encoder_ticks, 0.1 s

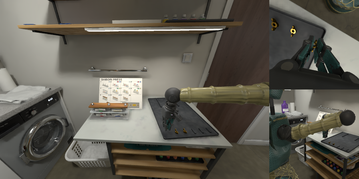R joints 145 63 40 132 -73 -77 -120, 530 -304 70, 1 0 -100, 5 100 0, 12. Torso joints 458. Base. Camera 140 -19 540, 89 -16 -42, -18 -98 0
3695,2768,2505,3549,1219,1172,679,12,458,0,0,2048

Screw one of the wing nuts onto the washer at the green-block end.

3666,2686,2557,3515,1268,1193,698,7,458,0,0,2048
